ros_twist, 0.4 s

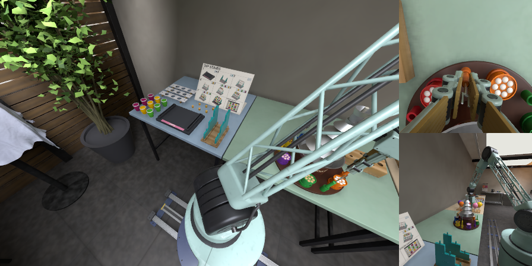R -447 -507 859, -1 0 -100, 34 94 0, 11. Base. Camera 21 142 1443, 35 -59 -73, -86 -51 0

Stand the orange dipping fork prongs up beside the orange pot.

twist: {linear: {x: 0.000, y: 0.000, z: 0.000}, angular: {x: 0.00, y: 0.00, z: 0.00}}
gripper: {position: 0.035}
cmd_vel: {linear: {x: 0.000, y: 0.000}, angular: {z: 0.000}}
